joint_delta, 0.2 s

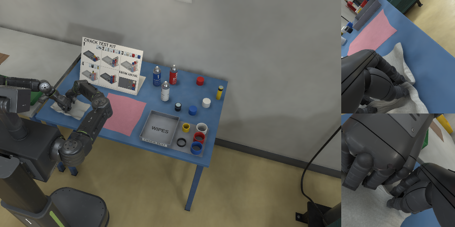R joints 82 4 -102 61 112 -44 -38, 547 121 16, 0 0 -100, 9 100 0, 0, tips 15 32 106, 20 45 106, 3 43 106, -11 39 103, -23 39 92. L joints 91 49 -113 103 116 -39 -52, 467 123 16, 0 0 -100, -5 100 0, 0, tips 12 -29 106, 20 -40 105, 3 -43 105, -11 -39 103, -23 -39 92. Torso joints 693. Base. Camera -410 -730 1356, 62 13 -78, 28 -96 6

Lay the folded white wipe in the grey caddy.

R549517517541502471540500t500521492i497488495m500495498r500500499l500501500 L555519515532513456534499t502478492i497508496m500504498r500502499l500500500 B500500500
